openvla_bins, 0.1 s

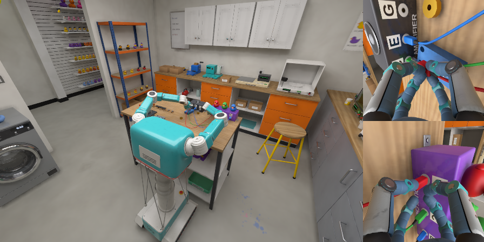R 329 -89 1583, 44 19 88, 83 -47 -31, 14, tips 0 -19 121, 9 0 116, 0 9 117, -21 0 122. L 91 -144 1650, 38 29 88, 33 84 -42, 4, tips 0 14 122, 6 0 117, 0 -3 116, -16 0 123. Base. Camera 806, -1 -85 -52

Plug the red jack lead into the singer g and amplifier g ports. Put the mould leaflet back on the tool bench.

128 123 117 128 128 128 51 128 127 128 131 128 129 128 131 129 128 128 128 135 133 126 128 128 129 0 128 128 128 128 128 128 128 128 128 128 128 128 128 128 128
